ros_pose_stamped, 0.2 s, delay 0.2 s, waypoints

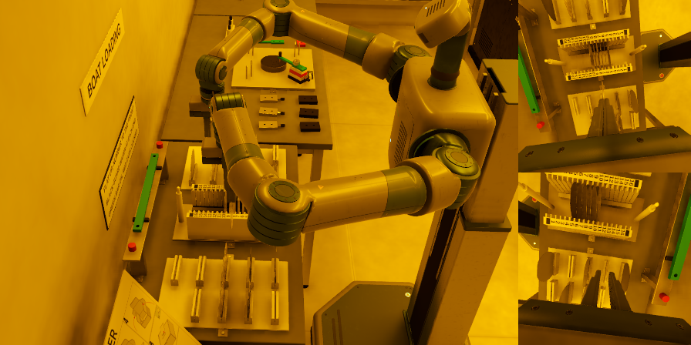R 623 -174 148, 0 1 -100, 100 0 0, 19. L 553 125 217, -2 1 -100, -100 0 2, 0. Base. Camera 476 1219 1191, 1 -77 -63, -100 -2 2
right_pose: {position: {x: 0.6226, y: -0.1735, z: 0.1480}, orientation: {x: -0.707, y: -0.707, z: -0.001, w: 0.004}}
right_gripper: {position: 0.0190}
left_pose: {position: {x: 0.5529, y: 0.1251, z: 0.2175}, orientation: {x: 0.708, y: -0.706, z: -0.008, w: 0.004}}
left_gripper: {position: 0.0000}
base: {forward: 0.0000, left: 0.0000, turn_left: 0.000}

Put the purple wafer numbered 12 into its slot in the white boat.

right_pose: {position: {x: 0.6297, y: -0.2021, z: 0.1255}, orientation: {x: -0.708, y: -0.706, z: 0.001, w: 0.003}}
left_pose: {position: {x: 0.5933, y: 0.0292, z: 0.2140}, orientation: {x: 0.707, y: -0.707, z: 0.000, w: -0.002}}
base: {forward: 0.0000, left: -0.0002, turn_left: 0.000}
